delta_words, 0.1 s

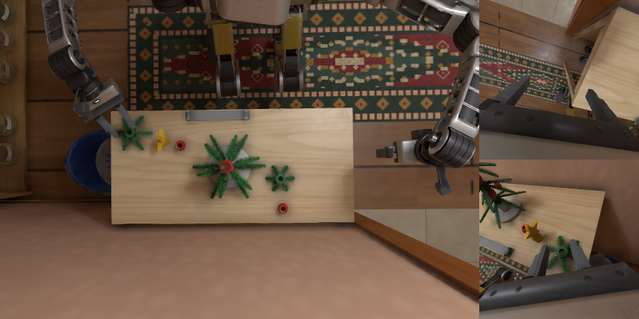R -330 959 93, 38 67 -64, -86 0 -51, 41. L 379 914 29, 0 100 0, -100 0 -7, 110. Camera 1836, -3 100 1, 100 3 0

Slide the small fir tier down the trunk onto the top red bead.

R down 5 cw 1 L right 0
